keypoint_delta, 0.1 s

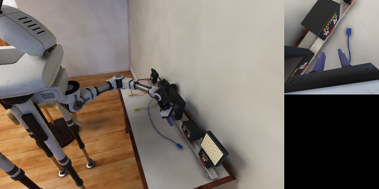R 217 710 615, 43 88 -22, -46 0 -89, 41. Base. Camera 805, 1 62 79, 100 -2 0

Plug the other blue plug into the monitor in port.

R514513453500500484487500492 B500500500
